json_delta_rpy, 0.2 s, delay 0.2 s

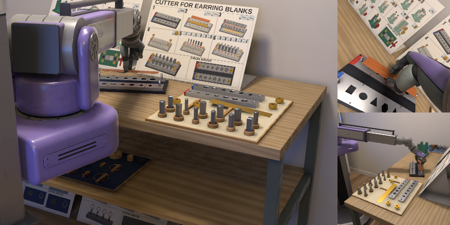R 692 493 61, -4 5 -100, 78 62 0, 13, tips 16 34 120, 23 59 122, 6 66 122, -8 28 64, -17 31 57. Base. Camera -544 -895 626, 67 64 -37, 69 -72 1

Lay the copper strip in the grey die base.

{"arm": {"position": {"x": -0.1, "y": 0.0, "z": -8.3}, "rotation": {"roll": 0.3, "pitch": 0.2, "yaw": 0.0}, "grip": 0.01}}
